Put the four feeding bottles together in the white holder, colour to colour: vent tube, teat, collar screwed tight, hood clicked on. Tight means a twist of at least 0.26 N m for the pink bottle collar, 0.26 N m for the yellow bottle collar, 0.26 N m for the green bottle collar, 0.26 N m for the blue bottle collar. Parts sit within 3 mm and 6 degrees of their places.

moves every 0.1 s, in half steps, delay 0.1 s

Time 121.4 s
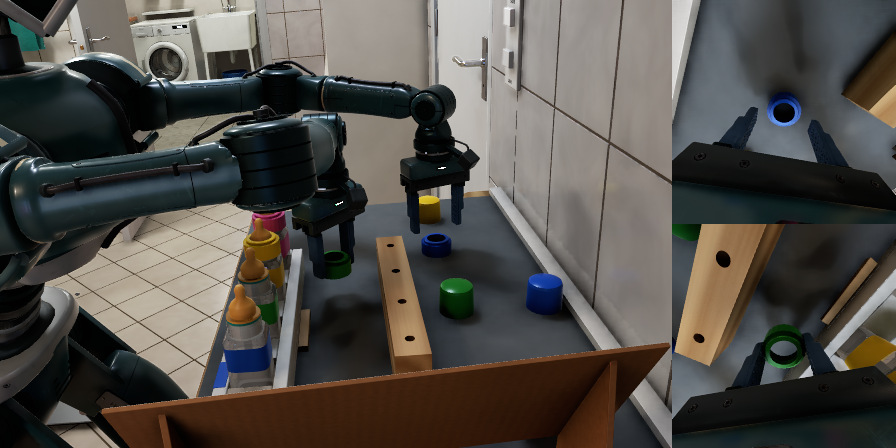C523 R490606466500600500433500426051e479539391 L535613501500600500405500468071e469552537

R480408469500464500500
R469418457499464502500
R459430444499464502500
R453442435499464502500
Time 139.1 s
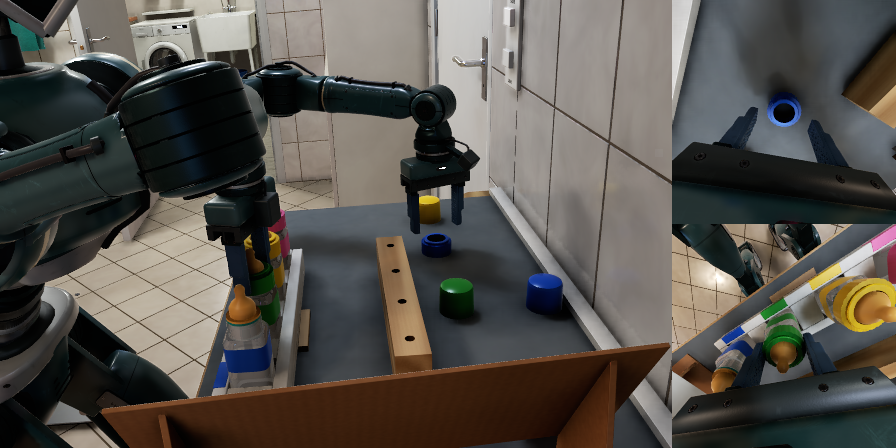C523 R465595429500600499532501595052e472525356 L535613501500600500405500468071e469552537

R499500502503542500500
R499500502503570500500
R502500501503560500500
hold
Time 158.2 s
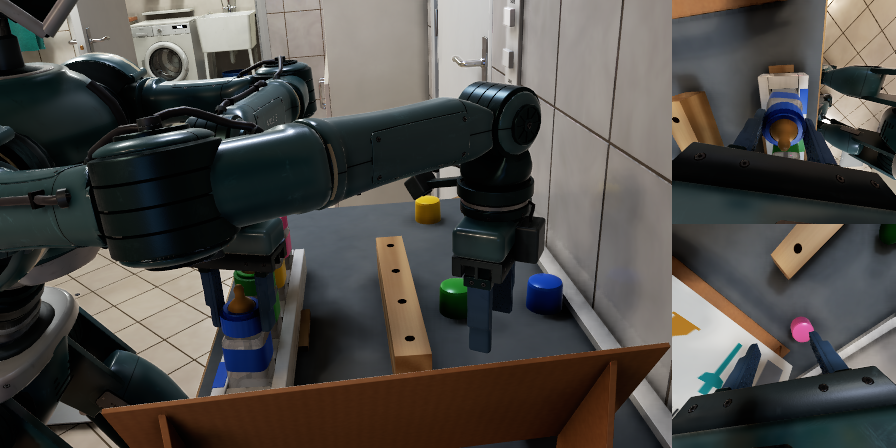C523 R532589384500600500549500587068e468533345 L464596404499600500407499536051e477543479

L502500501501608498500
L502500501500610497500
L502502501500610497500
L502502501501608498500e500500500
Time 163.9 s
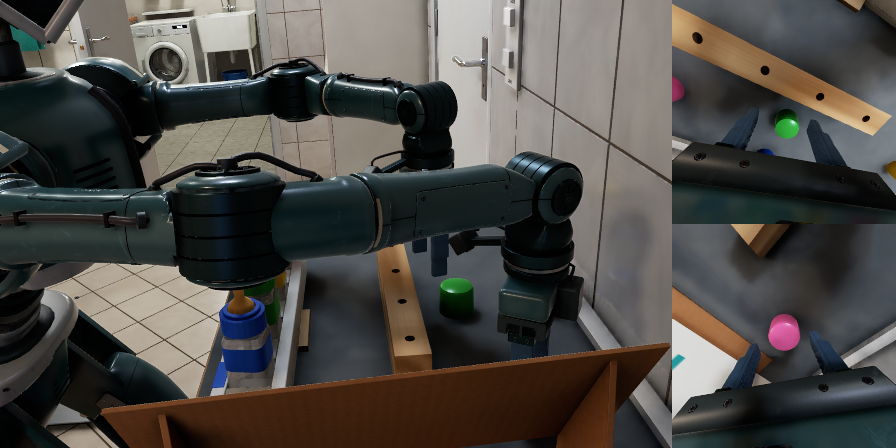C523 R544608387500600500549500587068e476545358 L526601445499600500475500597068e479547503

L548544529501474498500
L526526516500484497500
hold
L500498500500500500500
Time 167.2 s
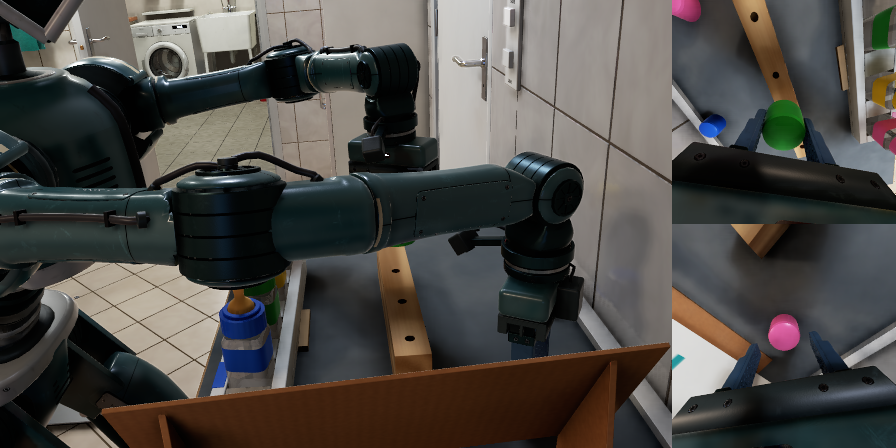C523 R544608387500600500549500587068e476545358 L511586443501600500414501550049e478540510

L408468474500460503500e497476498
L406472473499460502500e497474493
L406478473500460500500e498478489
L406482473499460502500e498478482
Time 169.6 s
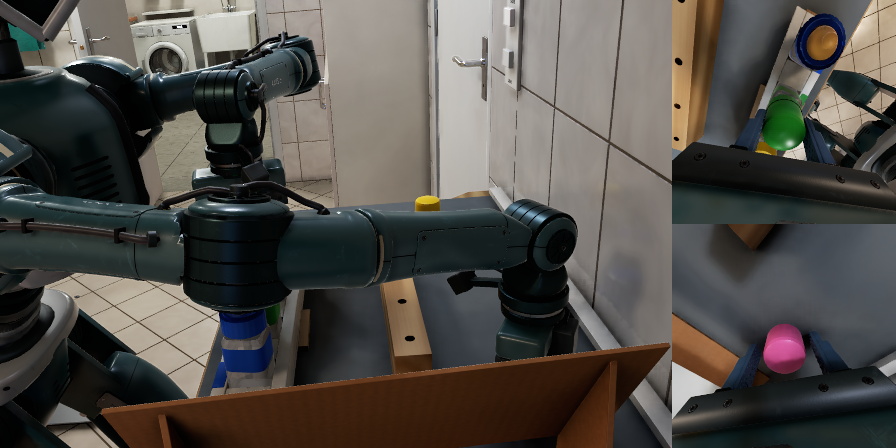C523 R544621387500600500549500587068e476551359 L465589429501600500402500482050e478536503

hold
hold
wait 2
R504502498
R507502497
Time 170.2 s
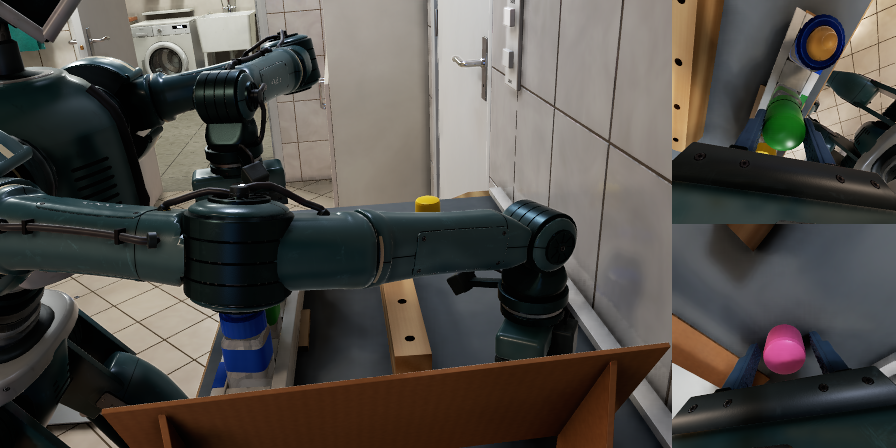C523 R544621387500600500549500587068e476551359 L465589429501600499402500482049e478536503

hold
hold
hold
L499520502
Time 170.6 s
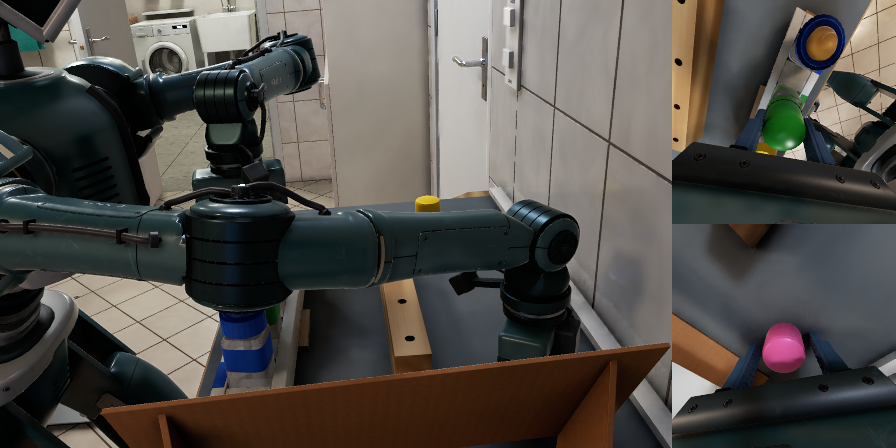C523 R544621387500600500549500587068e476551360 L465589429501600499402500482049e478536503

L500502500
L500492500
L497486500
hold
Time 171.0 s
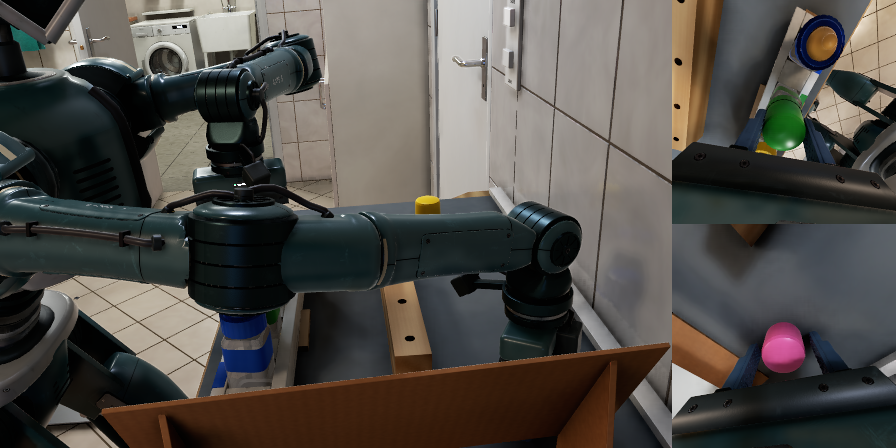C523 R545621387500600500549500587068e476551360 L465588429500600500402500482049e478536503

L500496500
hold
hold
R500504500500500500476 L500506500500494500500
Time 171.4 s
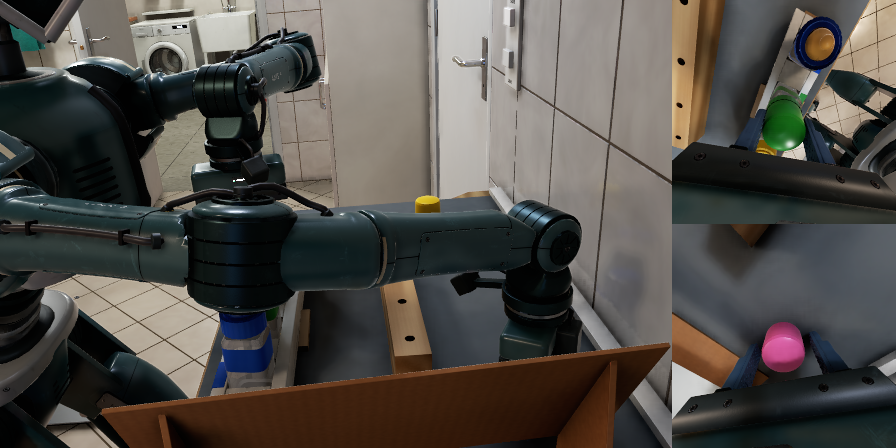C523 R545621387500600500549500587068e476551360 L464587429500600500402500482049e478535503

L500512500500488500500
L500512500500490500500
L500506500500496500517
hold
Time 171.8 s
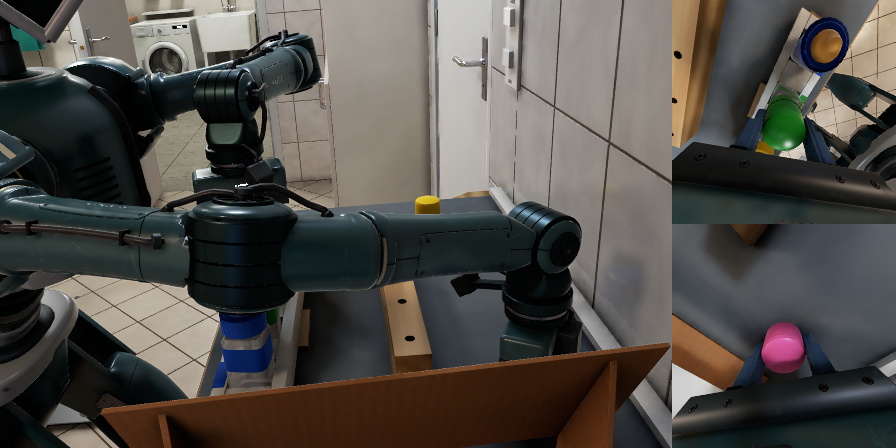C523 R545621387500600500549500587050e476551360 L464589429500600500403500476051e478536503

R500502500500500500491
hold
hold
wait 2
L500476500
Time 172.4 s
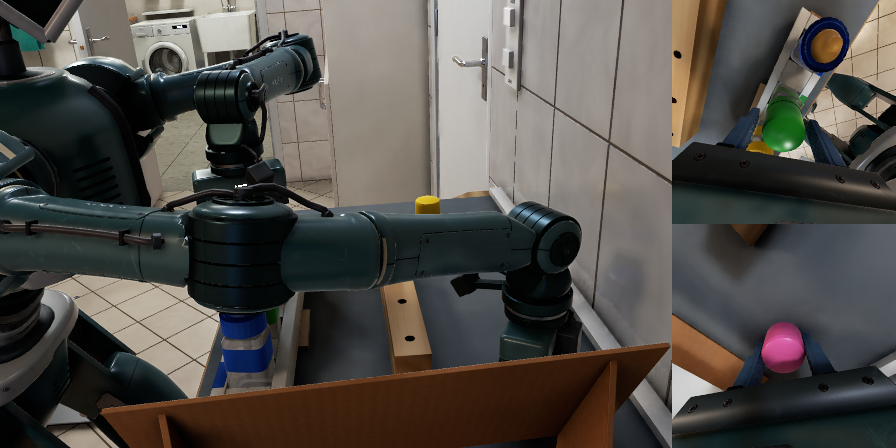C523 R545621387500600500549500587049e476551360 L464589429500600500403500476066e478536503

R497498500 L500448500
R494478505 L502420504
R488452514 L508408516500498500503
R470434535 L529430545
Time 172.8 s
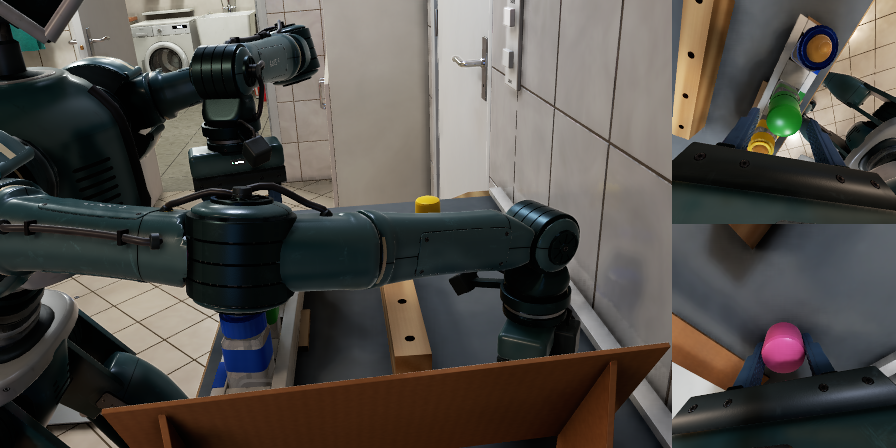C523 R544620387500600500549500587049e476550359 L465579429500600500403500476066e477531503

R452430554500502500500 L549468573
R442436569 L560498589e487512588
R437442576502502501500 L562510593e483518591
R433448578502502501500 L562518590e479524585
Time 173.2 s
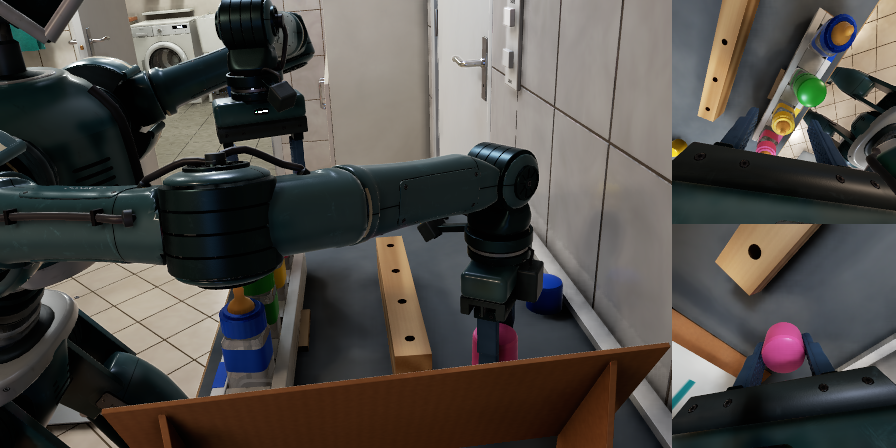C523 R533604400501600500550500587049e474540354 L475570445500600500403500475069e474530521

R433450578 L562524590501498498500
R432456579500502503500e500464517 L562528590
R431456581 L562528590
R431460581500502500500 L560530589
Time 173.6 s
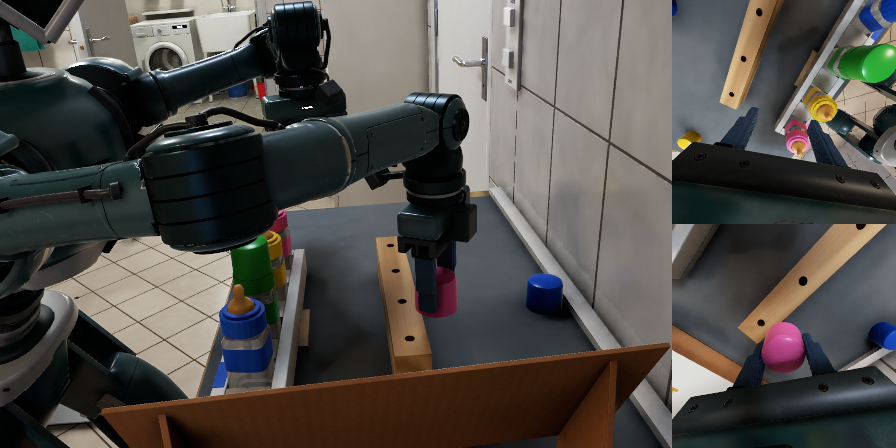C523 R519594416500600500551500586049e474532357 L488575464500600500403500474069e468536537

R431462581500502500500 L560530589500498500500
R431464584 L560532589
R431464584 L559534586
R430466583500502500500 L559534586
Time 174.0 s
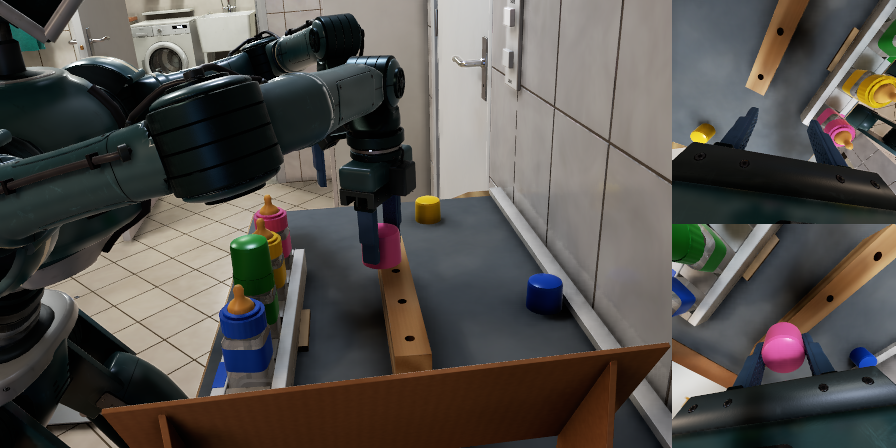C523 R506586431500600500552500585049e475528363 L498581481500600500404499474069e463541546

R430468583 L559536586e479514527
R429472584500502503500 L558536587501498498500e478508524
R429472584 L558536587
R429476584502502501500 L559536586
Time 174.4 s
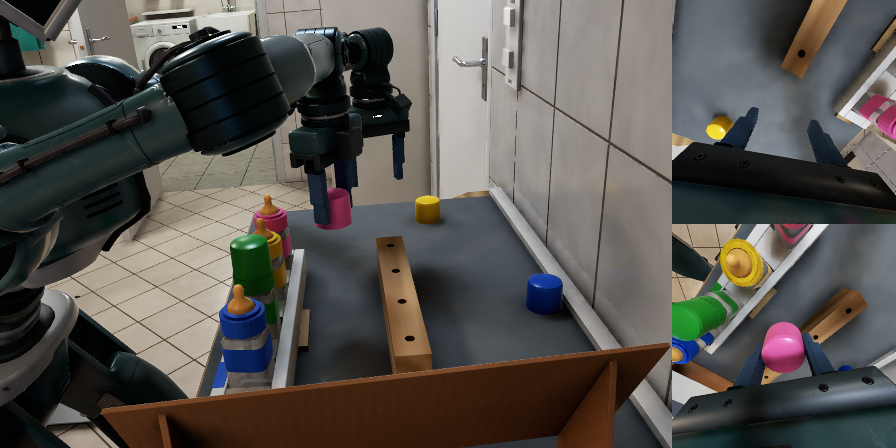C523 R491580449500600500553500585049e475522376 L511589500500600500404500473069e458544552

R429476584 L558538585
R427484586500502500500 L558542585
R431490584 L558542585500498500500
R442504569 L557544582
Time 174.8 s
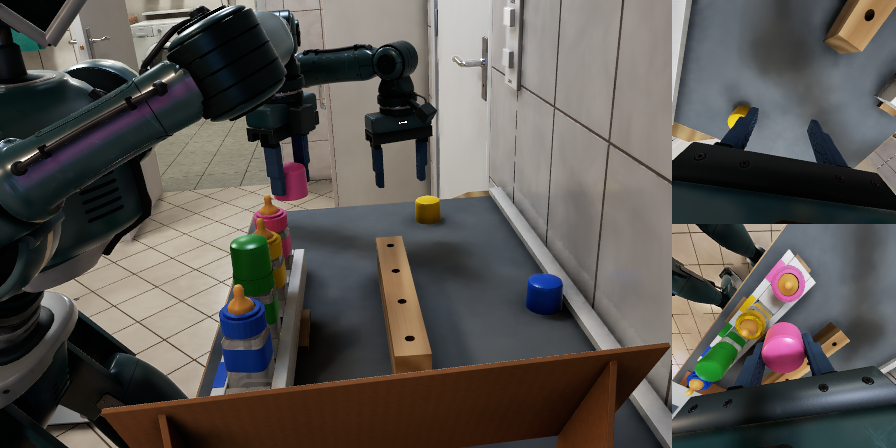C523 R475575467500600500554500584049e473518392 L523597519500600500404500473069e456548553

R458514549 L557544579e521510478
R477514526 L547542565
L534536549
L520522524
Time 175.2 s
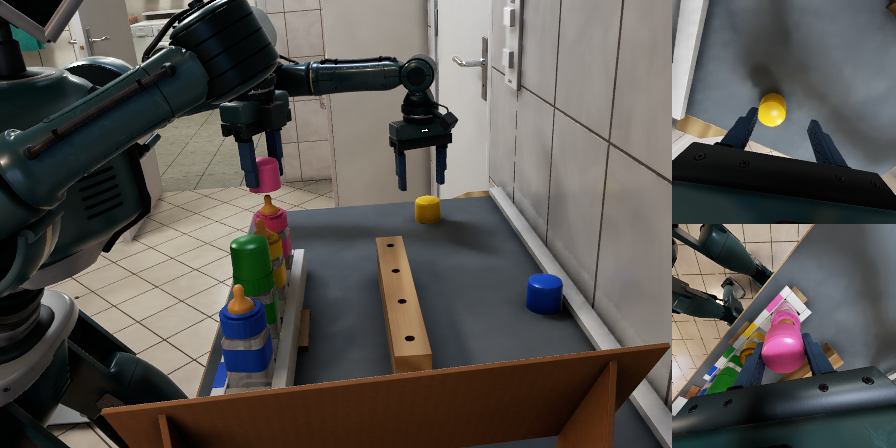C523 R465577478500600500555500584049e471517403 L534607537499600499404499472069e461551548

R501500498500502500500 L508506506
R500500500 L501500498
L500500500
hold
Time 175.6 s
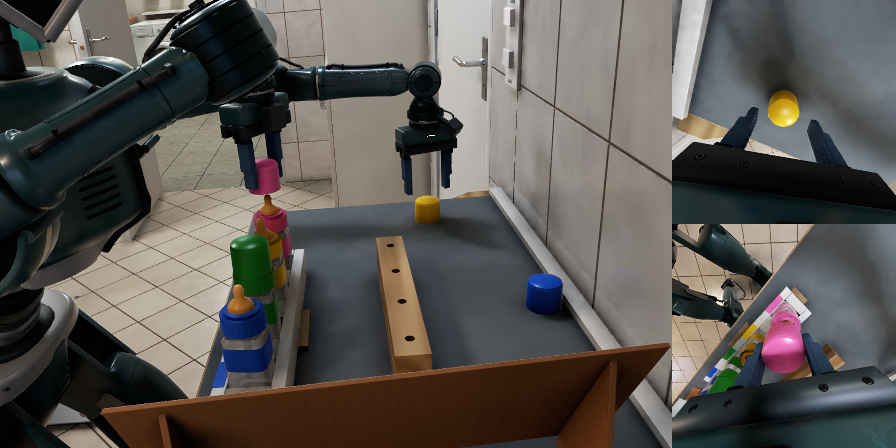C523 R465577478500600500555500583049e471517403 L536609539500600500404500472069e462552547

hold
R500498500
R499498502
hold
hold
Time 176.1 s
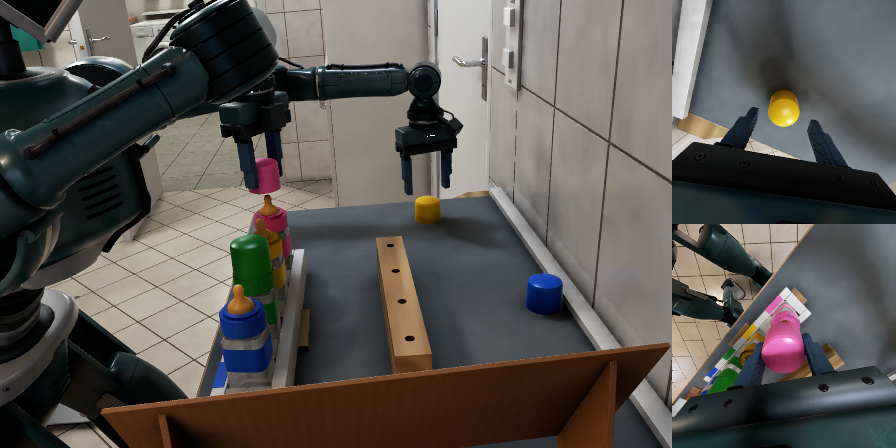C523 R465576478500600500555500583049e471517403 L536609539500600500404500472069e462552547

hold
R503520500 L500522500
R504538501 L500546500501498498500
R504548501 L502558501
R502548501 L500552500500500500500
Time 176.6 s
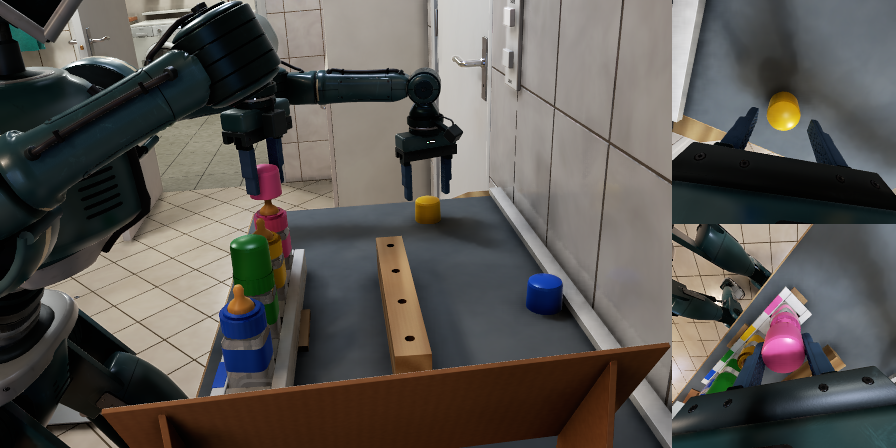C523 R466580478500600500555500583049e471519404 L536613539500600500404500471069e462554547

R500542500 L500536500
R500534500 L501518498
R501532498 L500506500
R501540498
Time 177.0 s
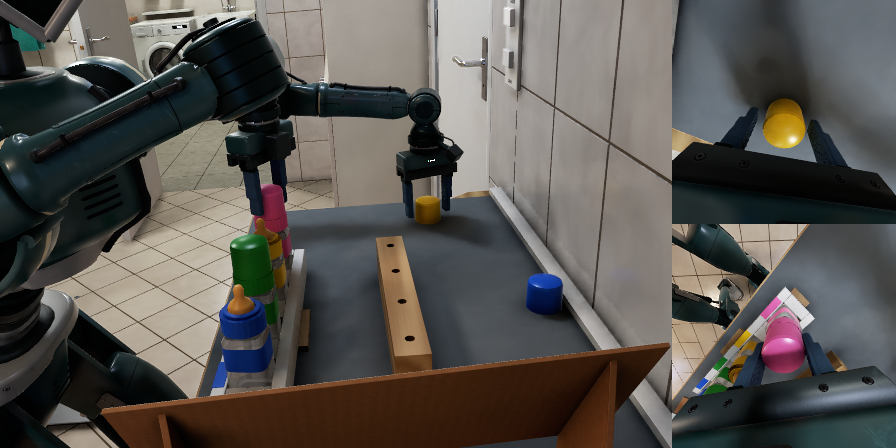C523 R466588478500600500555500583049e472522404 L536621539500600500404500471069e462558546

R501544498
hold
hold
hold
hold
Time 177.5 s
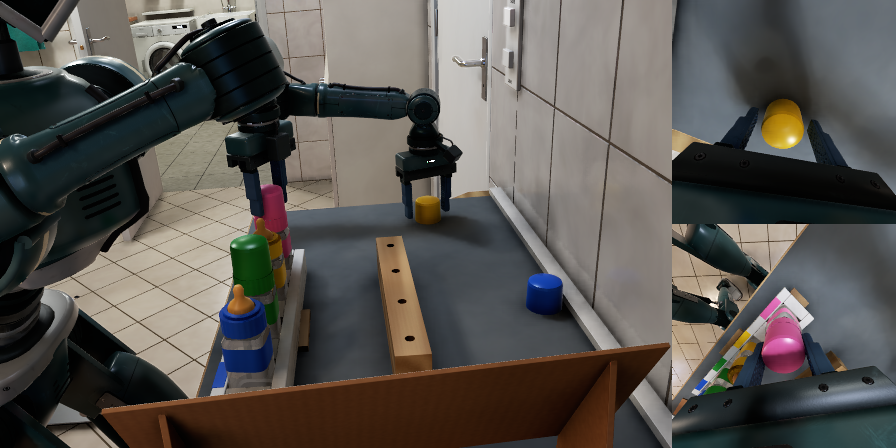C523 R466588478500600501556499583049e473522404 L536621539500600500404500471069e462558546

L506502502
L506504502
hold
hold
hold
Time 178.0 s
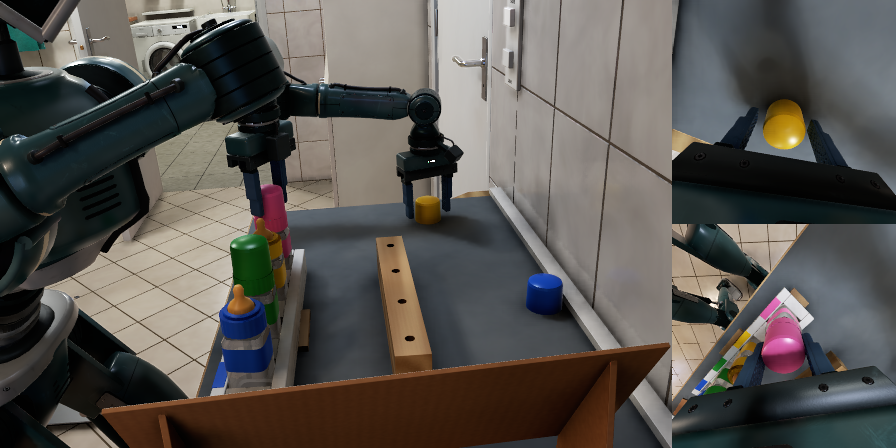C523 R466588478500600501556499583049e473522404 L536621539500600500404500471069e462558546

R501520498
R500502497
R500492497
R500486497
R500486500 L500498500
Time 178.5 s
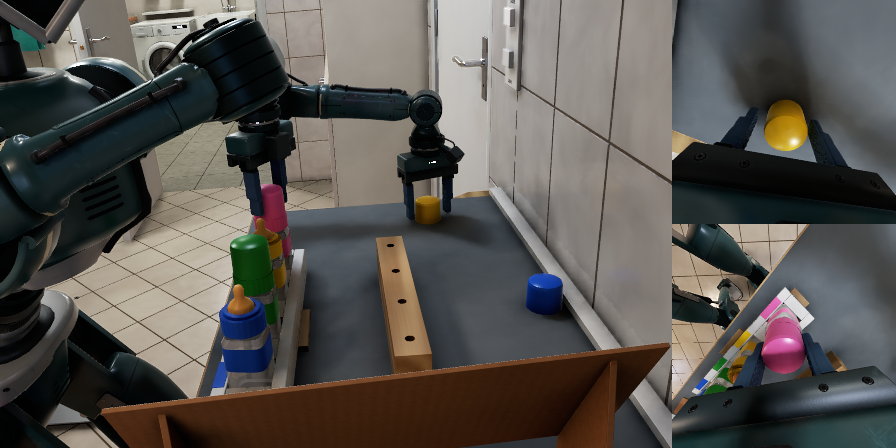C523 R466588478500600501555500583049e472522404 L537622539500600500404500471069e462558546

hold
hold
hold
R501508498500490500500 L500502500500500500475
